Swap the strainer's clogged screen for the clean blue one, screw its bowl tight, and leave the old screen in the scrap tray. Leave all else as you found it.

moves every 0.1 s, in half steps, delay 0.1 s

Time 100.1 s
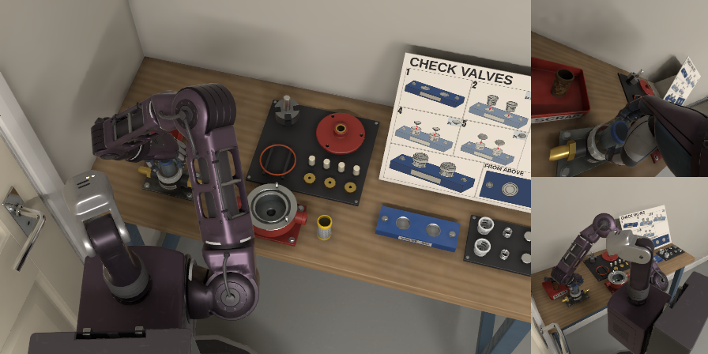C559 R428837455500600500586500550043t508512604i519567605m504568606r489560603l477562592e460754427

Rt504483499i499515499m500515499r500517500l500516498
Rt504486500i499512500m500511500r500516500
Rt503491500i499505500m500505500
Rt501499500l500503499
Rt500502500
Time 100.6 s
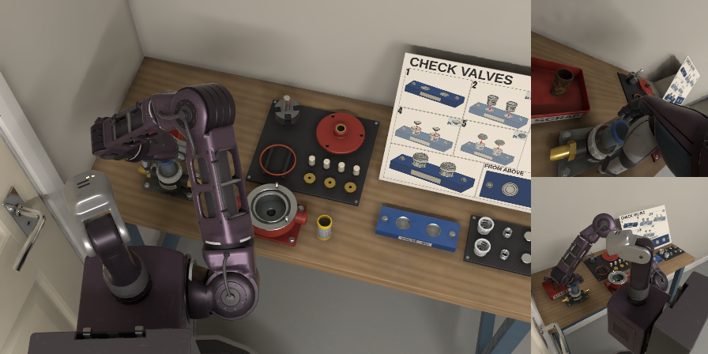C559 R428837455500600500587500550069t512498604i518580605m503579606r489579603l477579590e460754427

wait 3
R499498497
R499492497
R500474500e502480485
R500452500500494500500e503464469
R499432497500474500500e513444449
R500418493500452500500e526432431
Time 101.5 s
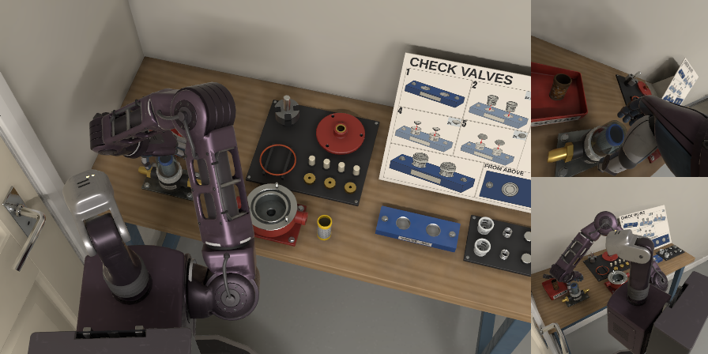C559 R428832455500600500586500551066t512500604i518579606m503579606r489579603l477579590e460750424

R501414484500434500500e551436428
R501420475500426500500e576454441
R501434472500434500500e577472456
R500450474500452500500
R497468479500472500500
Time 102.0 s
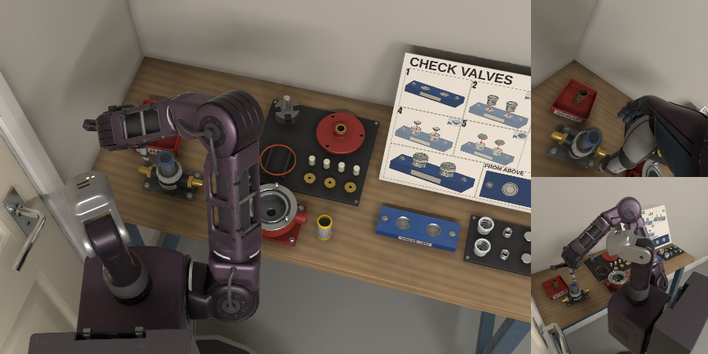C559 R429813451500600500551500586066t512500604i518579606m503579606r489579603l477579590e474736408

R497480486500486500500
R497490493
hold
R498500499
hold
